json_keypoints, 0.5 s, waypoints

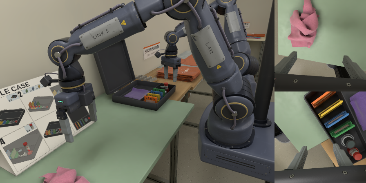R 415 -214 152, 0 0 -100, 89 -45 0, 60. L 435 460 200, -6 -1 -100, 13 -99 0, 107. Base. Camera 26 827 514, 47 -80 -37, -87 -49 -4
{"right": {"points": [415.1, -214.7, 272.1, 379.4, -196.1, 152.1, 450.9, -232.4, 152.0]}, "left": {"points": [442.5, 461.1, 319.7, 442.9, 396.4, 200.3, 427.0, 522.7, 199.6]}, "base": [0.0, 0.0, 0.000]}

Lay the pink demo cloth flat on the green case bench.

{"right": {"points": [415.5, -215.2, 271.7, 379.9, -196.7, 151.8, 451.2, -232.9, 151.7]}, "left": {"points": [437.8, 531.3, 322.7, 445.0, 465.7, 203.3, 408.8, 590.3, 203.1]}, "base": [0.0, 0.1, 0.000]}
